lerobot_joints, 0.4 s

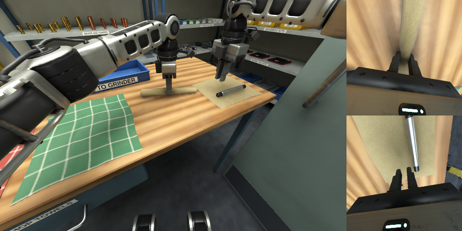R joints 116 27 -115 61 -64 91 -85, 558 -216 917, 0 0 -100, -91 -41 0, 15. L joints 95 -3 -80 45 87 -100 -40, 551 -7 870, 0 0 -100, -100 -5 0, 23. Torso joints 242. Base. Head -3 43. Camera 123 -4 1120, 73 -4 -68, -5 -100 0
{"right_j1.pos": 116.5, "right_j2.pos": 27.1, "right_j3.pos": -114.6, "right_j4.pos": 61.5, "right_j5.pos": -64.1, "right_j6.pos": 91.3, "right_j7.pos": -84.7, "right_grip.pos": 14, "left_j1.pos": 95.5, "left_j2.pos": -2.6, "left_j3.pos": -80.4, "left_j4.pos": 44.6, "left_j5.pos": 87.5, "left_j6.pos": -100.3, "left_j7.pos": -39.8, "left_grip.pos": 21, "t1.pos": 241.8, "forward.pos": 0.0, "left.pos": 0.0, "turn_left.pos": 0.0, "pan.pos": -2.8, "tilt.pos": 43.0}

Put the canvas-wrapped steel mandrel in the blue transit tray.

{"right_j1.pos": 116.5, "right_j2.pos": 27.2, "right_j3.pos": -114.6, "right_j4.pos": 61.6, "right_j5.pos": -64.1, "right_j6.pos": 91.3, "right_j7.pos": -84.6, "right_grip.pos": 14, "left_j1.pos": 96.4, "left_j2.pos": -2.8, "left_j3.pos": -79.9, "left_j4.pos": 44.0, "left_j5.pos": 87.6, "left_j6.pos": -101.3, "left_j7.pos": -40.2, "left_grip.pos": 12, "t1.pos": 241.9, "forward.pos": -0.1, "left.pos": 0.0, "turn_left.pos": 0.0, "pan.pos": -2.7, "tilt.pos": 43.0}
